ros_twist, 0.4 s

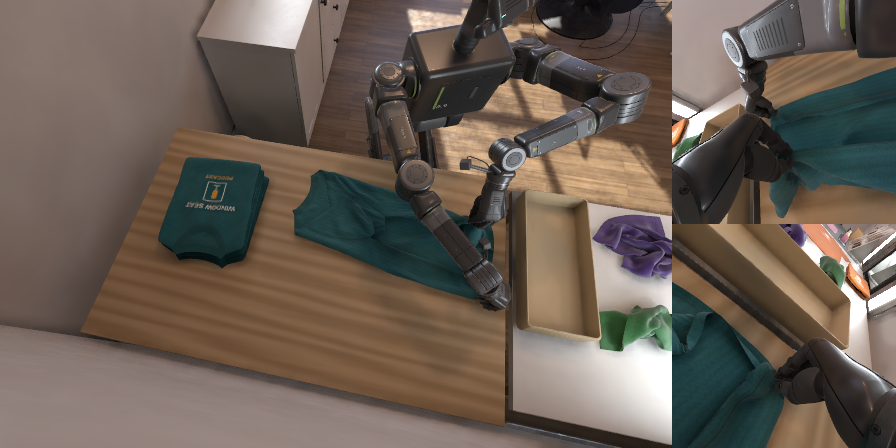R 679 -70 20, -6 -13 -99, 38 91 -14, 0, tips 14 40 124, 22 51 126, 3 49 127, -13 47 121, -27 49 109. L 477 -61 128, -8 -7 -99, -97 23 7, 0, tips 15 -38 125, 21 -52 126, 6 -50 125, -13 -47 121, -28 -49 109. Base. Camera 805 -544 1070, -39 8 -92, 22 97 -1

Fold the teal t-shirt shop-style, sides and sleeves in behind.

right_twist: {linear: {x: 0.000, y: 0.000, z: 0.000}, angular: {x: 0.00, y: 0.00, z: 0.00}}
right_gripper: {position: 0.000}
right_thumb: {thumb_x: 0.000, thumb_y: 0.000, thumb_z: 0.000}
right_index: {index_x: 0.000, index_y: 0.000, index_z: 0.000}
right_middle: {middle_x: 0.000, middle_y: 0.000, middle_z: 0.000}
right_ring: {ring_x: 0.000, ring_y: 0.000, ring_z: 0.000}
right_little: {little_x: 0.000, little_y: 0.000, little_z: 0.000}
left_twist: {linear: {x: -0.027, y: 0.011, z: -0.004}, angular: {x: 0.05, y: 0.00, z: 0.01}}
left_gripper: {position: 0.000}
left_thumb: {thumb_x: 0.000, thumb_y: 0.000, thumb_z: 0.000}
left_index: {index_x: 0.000, index_y: 0.000, index_z: 0.000}
left_middle: {middle_x: 0.000, middle_y: 0.000, middle_z: 0.000}
left_ring: {ring_x: 0.000, ring_y: 0.000, ring_z: 0.000}
left_little: {little_x: 0.000, little_y: 0.000, little_z: 0.000}
cmd_vel: {linear: {x: 0.000, y: 0.000}, angular: {z: 0.000}}
